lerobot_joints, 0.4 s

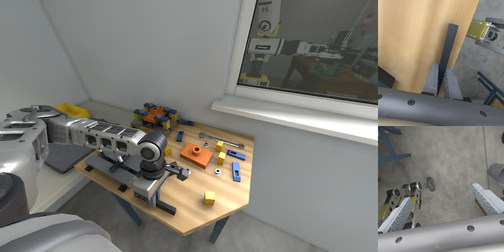R joints 116 101 -94 125 -81 111 -150, 269 -419 206, 0 0 -100, -7 -100 0, 110. L joints 65 65 -89 137 81 -87 -14, 227 213 19, -25 -1 -97, -97 -6 25, 12. Torso joints 431. Base. Camera 118 37 457, 71 34 -61, 43 -90 0
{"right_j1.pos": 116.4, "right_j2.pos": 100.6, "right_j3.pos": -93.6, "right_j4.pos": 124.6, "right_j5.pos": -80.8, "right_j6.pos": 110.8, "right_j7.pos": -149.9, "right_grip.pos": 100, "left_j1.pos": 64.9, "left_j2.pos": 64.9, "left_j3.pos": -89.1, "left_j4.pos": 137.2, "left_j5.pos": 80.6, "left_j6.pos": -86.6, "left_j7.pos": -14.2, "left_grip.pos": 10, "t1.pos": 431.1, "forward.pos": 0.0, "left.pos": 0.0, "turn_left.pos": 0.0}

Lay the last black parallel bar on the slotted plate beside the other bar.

{"right_j1.pos": 116.4, "right_j2.pos": 100.6, "right_j3.pos": -93.6, "right_j4.pos": 124.7, "right_j5.pos": -80.8, "right_j6.pos": 110.8, "right_j7.pos": -149.8, "right_grip.pos": 100, "left_j1.pos": 72.2, "left_j2.pos": 72.0, "left_j3.pos": -81.2, "left_j4.pos": 140.6, "left_j5.pos": 93.2, "left_j6.pos": -91.8, "left_j7.pos": -11.7, "left_grip.pos": 0, "t1.pos": 431.2, "forward.pos": -0.2, "left.pos": 0.0, "turn_left.pos": 0.0}
